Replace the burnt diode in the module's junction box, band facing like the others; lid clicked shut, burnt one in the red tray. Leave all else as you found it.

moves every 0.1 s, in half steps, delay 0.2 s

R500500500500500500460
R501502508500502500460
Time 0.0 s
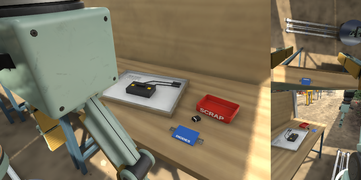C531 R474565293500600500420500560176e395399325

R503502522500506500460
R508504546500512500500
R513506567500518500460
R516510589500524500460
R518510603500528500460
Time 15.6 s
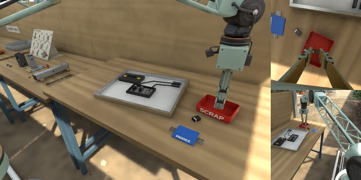C531 R579606390500600500548500588029e467488377

hold
R500502500500500500511
hold
hold
hold
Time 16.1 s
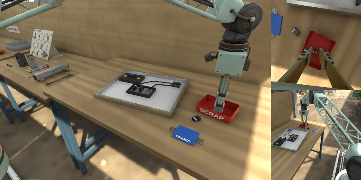C531 R580609390500600500548500588034e468489377

hold
hold
R500480500
R498458499500500500506
R495432496503504502500
R487426490510512507500
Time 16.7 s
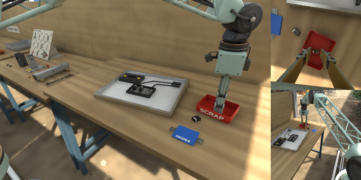C531 R580607390500600500548500588040e467487377

R472450481522524517500
R457482473535536523500
R453506465542540531500
R449504465545540533500
R449506467544538535500
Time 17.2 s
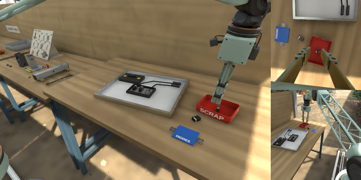C531 R573595386490598518565493576046e467484363

R449506467545538536500
R451504469547534537500
R452508467549532539500
R460520473542526534500
R470534480534518525500
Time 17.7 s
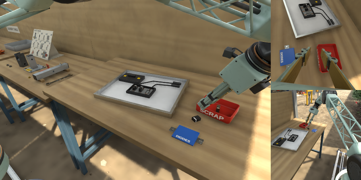C531 R560596377476578557588494546046e469494339

R483540490521510515500
R494538495
R497524500
hold
hold
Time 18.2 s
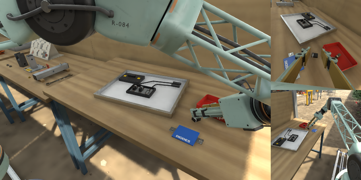C531 R555604373473562574594500534046e470507330

hold
hold
R500514500
R500528500
R500534500
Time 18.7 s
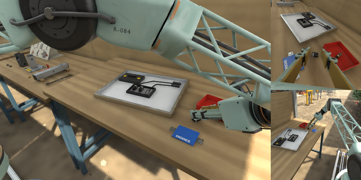C531 R555605373473562574594500535046e470508330

R500528500
hold
R500504500
hold
R500502500500500500460
